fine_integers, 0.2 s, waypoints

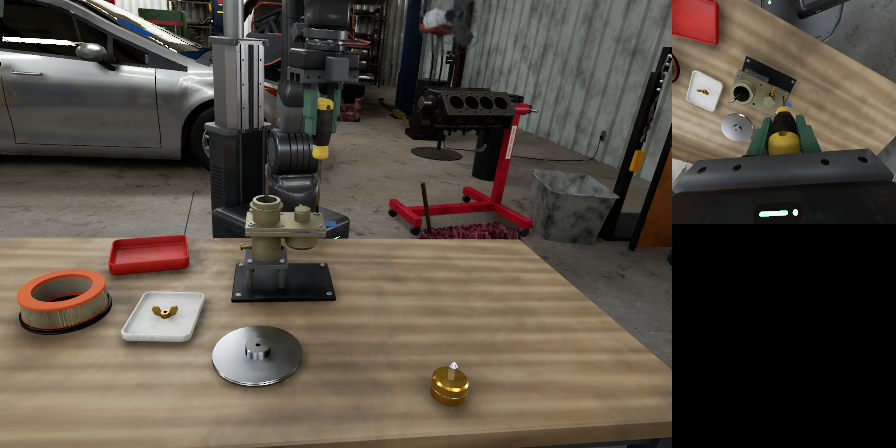R 356 -249 288, 0 0 -100, 23 97 0, 32. Base. Camera 863 -846 439, -56 73 -39, 77 63 7
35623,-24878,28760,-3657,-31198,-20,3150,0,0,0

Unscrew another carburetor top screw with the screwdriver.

35614,-24869,28394,1266,-31386,-20,2183,8,12,0
